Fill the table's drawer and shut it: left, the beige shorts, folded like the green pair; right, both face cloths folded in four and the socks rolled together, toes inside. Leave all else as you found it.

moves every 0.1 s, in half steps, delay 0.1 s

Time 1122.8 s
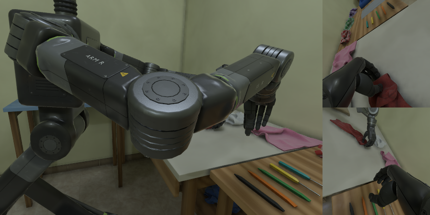C515 R565546380500600500542500591037t515521624i521573625m504573625r488573622l472575609e498516311 L564577467494599508441490580018t515473625i521440626m504440626r487438622l472434609e482517507

Lt501494500i500506500m500505500r500506500l500506500
L498500499t501495500i500504500m500505500r500506500l500506500
Lt501494500i500505500m500505500r500506500l500506500
L497500503t500493500i500505500m500505500r500506500l501506500
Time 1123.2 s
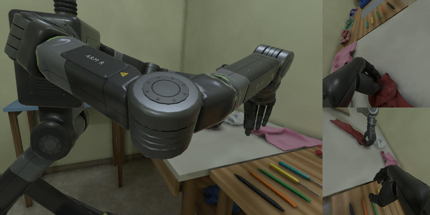C515 R565546380500600500542500591037t515521624i521573625m504573625r488573622l472575609e498516311 L564576467494599508441490580007t515468625i521447626m504446625r487445622l472442610e482517507

L496500505t500493499i500505499m500505500r501506500l501506500
L494500504t500492499i500505498m500505499r501505500l500506500
L494502504t500494499i500501499m500502499
L495502506t501483495i499507498m500505498
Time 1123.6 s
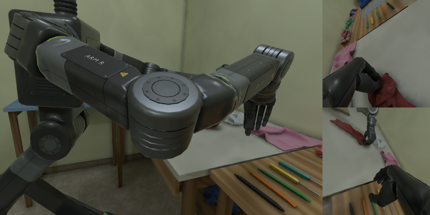C515 R565546380500600500542500591037t515521624i521573625m504573625r488573622l472575609e498516311 L564576467494599508441490580000t515465625i521452625m504450626r488452622l472450610e482517508

L494500508t503471488i498513494m501508496
L492500507t504464482i497519491m501511494
L492502507
L495502506
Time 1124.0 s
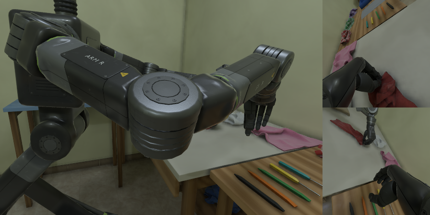C515 R565546380500600500542500591037t515521624i521573625m504573625r488573622l472575609e498516311 L563576468494599508441490580000t515461625i522451625m505452626r488453622l472451610e481517509

L495500506
L493500506t505467484
hold
L497502503
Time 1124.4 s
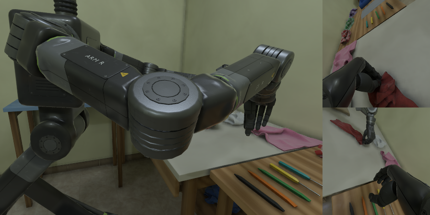C515 R565546380500600500542500591037t515521624i521573625m504573625r488573622l472575609e498516311 L562576469494599508441490580000t515461624i522451625m504452625r488453622l472451610e480517510

hold
L497500503
hold
L497502503500498500500
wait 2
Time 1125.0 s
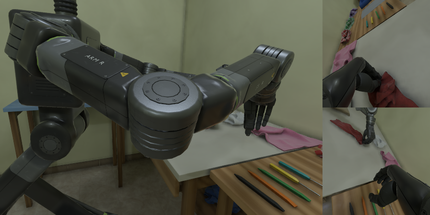C515 R565546380500600500542500591037t515521624i521573625m504573625r488573622l472575609e498516311 L562576469494599508441490580000t515461624i522451625m504452625r488453622l472451610e480517510

hold
L497490503497500497500
L496484505492500494500
L495478506490500493500
L493474506490500493500
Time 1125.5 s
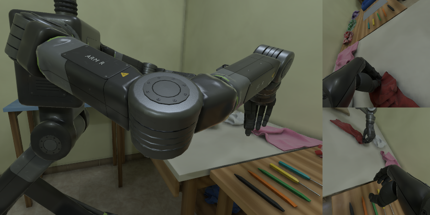C515 R565546380500600500542500591037t515521624i521573625m504573625r488573622l472575609e498516311 L562575470497600505440494580000t514460624i522451625m505456623r488453622l472451610e479517512

L493470506489498491500t505468484
L492470507487498490500
L489468510487498490500
L489468510486498492500
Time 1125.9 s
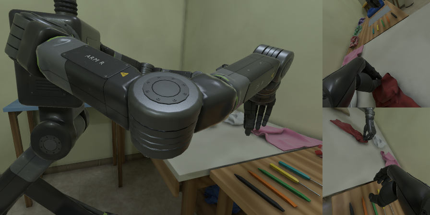C515 R565546380500600500542500591037t515521624i521573625m504573625r488573622l472575609e498516311 L561569471503600497440504580000t514460624i522451625m505456623r488453622l472451610e474517516

L492478507492498494500
hold
L498496499
hold
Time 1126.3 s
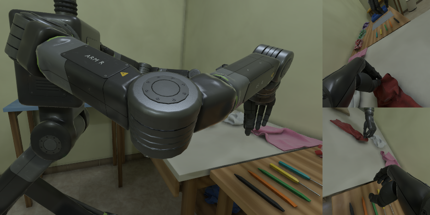C515 R565546380500600500542500591037t515521624i521573625m504573625r488573622l472575609e498516311 L560566472507599492439510579000t514460624i522451625m505456623r488453622l472451610e471518520

L497496501496500498500
L491484505488500492500
L486472511481498485500
L482466516477496483500
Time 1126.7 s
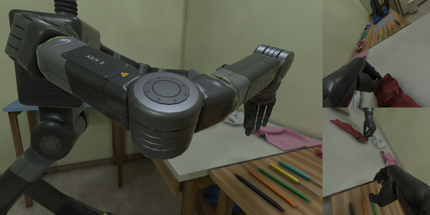C515 R566546380500600500542500591037t515521624i521573625m504573625r488573622l472575609e498516311 L560564472510599487439516578000t514460624i522451625m505456623r488453622l472451610e469518521

L481470518475496482500
L484478517475498482500
L484486517476498480500
L481492518476496480500
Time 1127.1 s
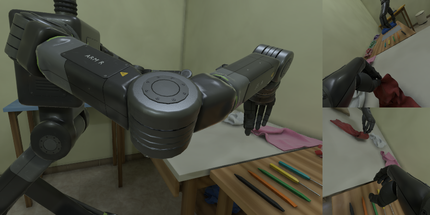C515 R565546380500600500542500591037t515521624i521573625m504573625r488573622l472575609e498516311 L557558475523593471441537572000t514460624i522451625m505456623r488453622l472451610e460522527

L478496519478494481500
L478498519480494482500e456526511
L481500518480494482500
L480500520479494484500
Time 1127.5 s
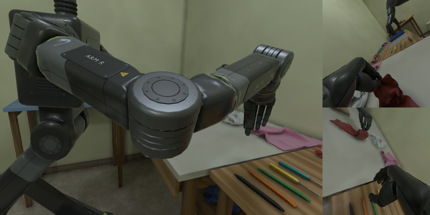C515 R565546380500600500542500591037t515521624i521573625m504573625r488573622l472575609e498516311 L553557479537583459445556563000t514460624i522451625m505456623r488453622l472451610e450528529

L481500518481494485500
L486500511487496490500
hold
L498498499
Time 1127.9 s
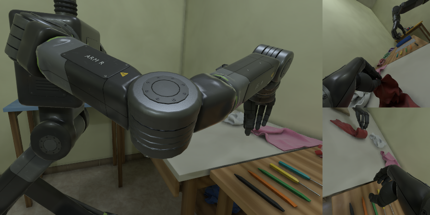C515 R565546380500600500542500591037t515521624i521573625m504573625r488573622l472575609e498516311 L551557482546574451449567554000t514460624i522451625m505456623r488453622l472451610e442534529

L500498500500500500500
L498498499
hold
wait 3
L493502506497498497500
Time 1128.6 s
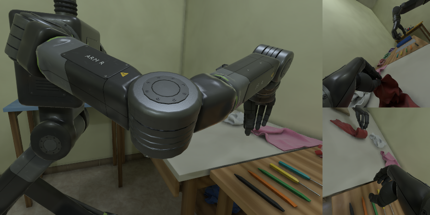C515 R565546380500600500542500591037t515521624i521573625m504573625r488573622l472575609e498516311 L551557482546574451449567554000t514460624i522451625m505456623r488453622l472451610e442534529

L486506511494496493500
L483510514493494490500
L484510515493494490500
L485510513493494492500
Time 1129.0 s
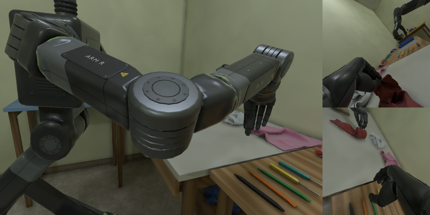C515 R565546380500600500542500591037t515521624i521573625m504573625r488573622l472575609e498516311 L549559484550571450450571550000t514460624i522451625m505456623r488453622l472451610e438537528

L486512511493494492500
L487512509494496495500
L487512509497498497500
L489512510498496499500
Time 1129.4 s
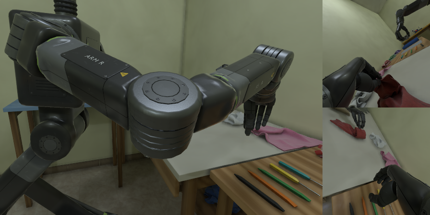C515 R565546380500600500542500591037t515521624i521573625m504573625r488573622l472575609e498516311 L546561487556566449452576545000t514460624i522450625m505456623r488453622l472451610e434542526

L490514508498496499500
L490516508
L490514507501498498500e491516487
L494510504500498500500
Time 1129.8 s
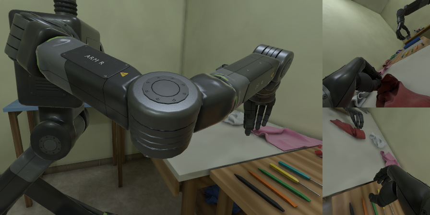C515 R565546380500600500542500591037t515521624i521573625m504573625r488573622l472575609e498516311 L545564489557564449452576543000t514460624i522450625m505456623r488453622l472451610e431544525

hold
hold
hold
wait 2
L498500499506500505500
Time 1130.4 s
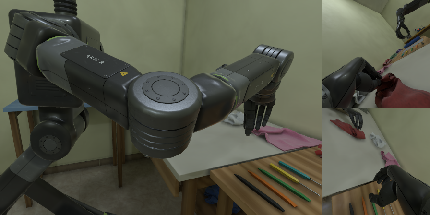C515 R565546380500600500542500591037t515521624i521573625m504573625r488573622l472575609e498515311 L544566489558564450451576542000t514460624i522450625m505456623r488453622l472451610e430545524

L498504499512500512500
L499506497515500516500
L501508498515500516500
L499508497515500516500
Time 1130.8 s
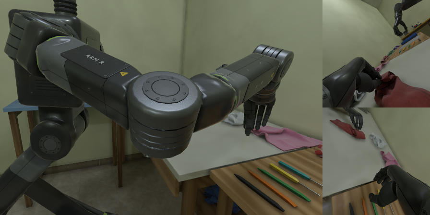C515 R565546380500600500542500591037t515521624i521573625m504573625r488573622l472575609e498515311 L544567489553572454446570547000t514460624i522450625m505456623r488453622l472451610e431541527

L499506497515500516500
L499506497515500516500
L498506499513500515500m500505497
L498504499508500510500
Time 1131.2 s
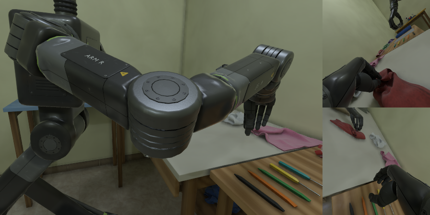C515 R565546380500600500542500591037t515521624i521573625m504573625r488573622l472575609e498515311 L544570489544581462439558554000t514459624i522450626m505456623r488453622l472451610e434534531

hold
hold
Lt505469484
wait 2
L499496497506500505500t504475488i497515493m501499500r499496500l499497500
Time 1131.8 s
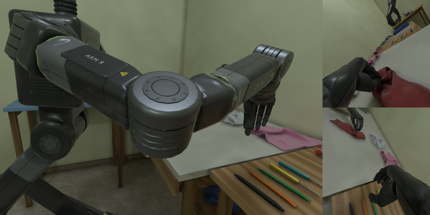C515 R565546380500600500542500591037t515521624i521573625m504573625r488573622l472575609e498515311 L544571490540585465436553556000t514459624i522450626m504458622r488453622l472451610e435532532

L501496498513500515500t502495497i499498499m500486503r498483503l498489501
L501492498518500519500t501516501i500483500m500472505r499480500l499478501
L499494497519500522500t502521501i500480499m499476502r500481499l501478500
L499494497519500522500t501523502i499481499m501483500r501489498l502486499
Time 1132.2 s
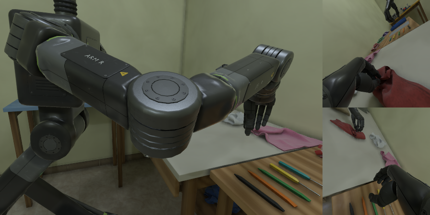C515 R565546380500600500542500591037t515521624i521573625m504573625r488573622l472575609e498515311 L544571490533590472432543560001t514459623i522444626m504444625r486439624l470439611e438527534

L501494498520500520500t500510500i499491500m501493499r501494499
L499494497520500520500t500503500i500498500m500497500l501498499
L499494497518500519500t500499500
L499494497518500519500e533478495
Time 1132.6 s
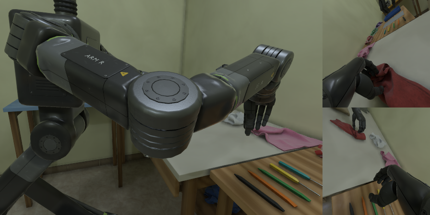C515 R565546380500600500542500591037t515521624i521573625m504573625r488573622l472575609e498515311 L543571490518597484427524564038t515480624i521426625m504427626r488428621l472426610e444521535

L499494497518500519500
L498494499514500517500
L498494499510500511500
L497494501509500509500
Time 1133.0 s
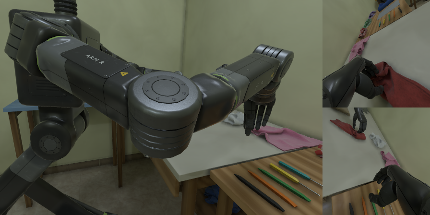C515 R565546380500600500542500591037t515521624i521573625m504573625r488573622l472575609e498515311 L543570490505600496425506566037t515479625i521427625m504427626r488427621l472425609e451517534

L497494501507500508500
L497494501507500508500
L496492500508500510500
L496488498508500510500
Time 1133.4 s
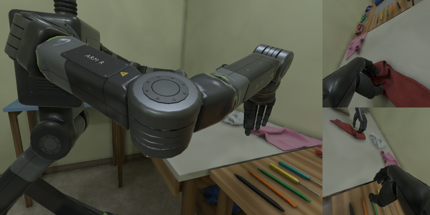C515 R565546380500600500542500591037t515521624i521573625m504573625r488573622l472575609e498515311 L542570491499600501425498566037t515479625i521427625m504427626r488427621l472425609e453516533

L498484499507500508500
L501482498506500505500
L502476495505500504500
L503472493505500504500
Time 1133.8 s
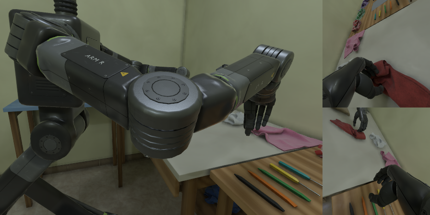C515 R565546380500600500542500591037t515521624i521573625m504573625r488573622l472575609e498515311 L542567491493599507425490566037t515479625i521427625m504427626r488427621l472425609e456514532

L506468492505500504500
L509466491505500504500
L510462487504500506500
L509470491505500504500
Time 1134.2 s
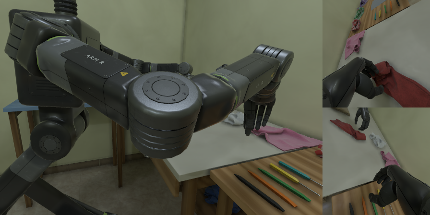C515 R565546380500600500542500591037t515521624i521573625m504573625r488573622l472575609e498515311 L543561490489599510426485565037t515479625i521427625m504427626r488427621l472425609e460512530

hold
hold
hold
L515508481500506500500
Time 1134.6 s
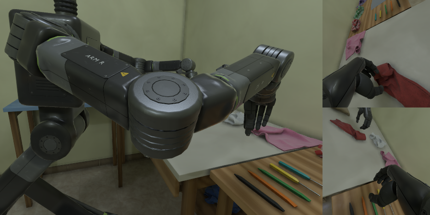C515 R565546380500600500542500591037t515521624i521573625m504573625r488573622l472575609e498515311 L545558489487598512426483565037t515479625i521427625m504427626r488427621l472425609e463511529

L533518462499512502500
L539524452501514503500
L538522456502514501500
L533522462501514498500
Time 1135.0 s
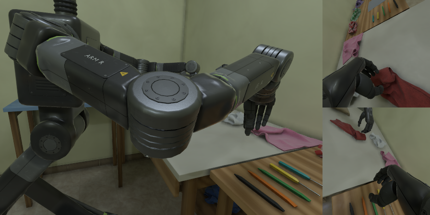C515 R565546380500600500542500591037t515521624i521573625m504573625r488573622l472575609e498515311 L550561483487598512431482570037t515479625i521427625m504427626r488427621l472425609e470513523

L525520470500514500500
L516520479502516501500
L511520485502514501500
L505520494500508500500
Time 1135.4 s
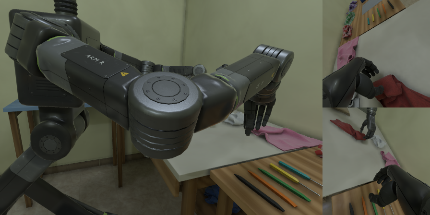C515 R565546380500600500542500591037t515521624i521573625m504573625r488573622l472575609e498515311 L556566476487598515439481576037t515479625i521427625m504427626r488427621l472425609e477515515

L499520497
L498518499
L498518499501500498500
L497518501
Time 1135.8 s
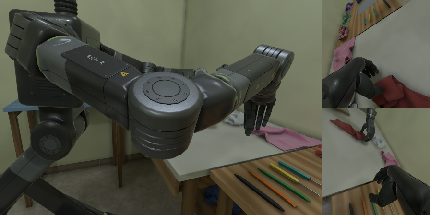C515 R565546380500600500542500591037t515521624i521573625m504573625r488573622l472575609e498515311 L557570475488598515441481579037t515479625i521427625m504427626r488427621l472425609e478517513

L497516501e500500500
L498516499
L500512500
L498508499
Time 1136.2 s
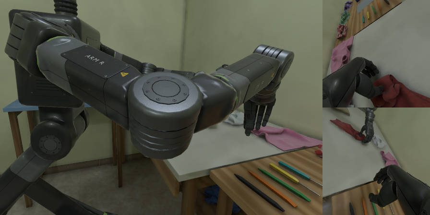C515 R565546380500600500542500591037t515521624i521573625m504573625r488573622l472575609e498516311 L557574476488598515441481579037t515479625i521427625m504427626r488427621l472425609e478517513

hold
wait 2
L497500501
L497502501t500500499
hold
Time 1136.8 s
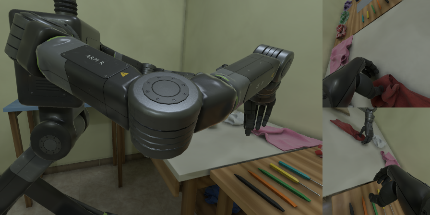C515 R565546380500600500542500591037t515521624i521573625m504573625r488573622l472575609e498515311 L557576475488598515441481579037t515479625i521427625m504427626r488427621l472425609e478518513

hold
L498500499
hold
L498502499
Lt499499501
hold
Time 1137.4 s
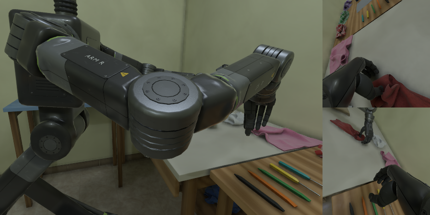C515 R565546380500600500542500591037t515521624i521573625m504573625r488573622l472575609e498516311 L557576475488598515441481579038t515479624i521427625m504427626r488427621l472425609e478518512

hold
Lt500497500i500501500m500503500r500502500l500502500
Lt500494500i500504500m500506500r500505500l500505500
Li500504500l500505500
Lt500494500i500504501m500506500r500505500l500505500
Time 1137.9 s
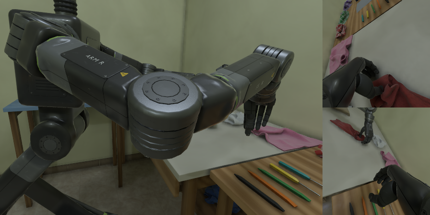C515 R565546380500600500542500591037t515521624i521573625m504573625r488573622l472575609e498516311 L557576475488598516441481579034t515478625i521429625m504430626r488429621l472427609e478518512

Lt500494499i500504500m500506499r500505500l500505500
Lt501493500i500505500m500506500r500505500l500505500
Li500506500m500505500r500505500l500505500
Lt500494500i500505500m500505500r500505500l500505500
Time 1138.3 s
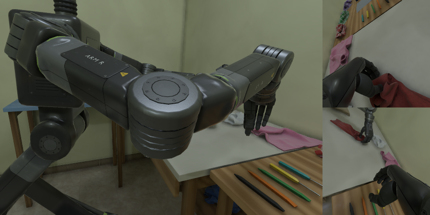C515 R565546380500600500542500591037t515521624i521573625m504573625r488573622l472575609e498516311 L557576475488598516441480579023t515474625i521434625m504438625r488436621l472434609e478518512

Lt500492499i500506500m500506500r500505500l500505500
L497502501t500497499i500506500m500506500r500505500l500505500
L496502505i500506500m500506500r500505500l500505500
L495500506i500507499m501506499r500505500l500505500
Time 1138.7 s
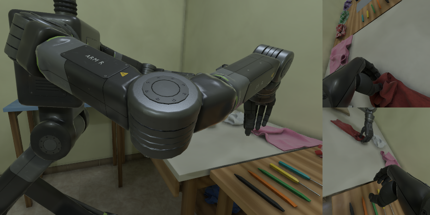C515 R565546380500600500542500591037t515521624i521573625m504573625r488573622l472575609e498516311 L557576476488598516441480579014t514471625i521441626m503444626r488442622l472440609e478518512

L493500506i500507499m501507499r500505500l500505500
L493502506i500506499m500507499r500505500l501505500
L493502506i500505500r500505500l501506500
L493502506i500505499r500505500
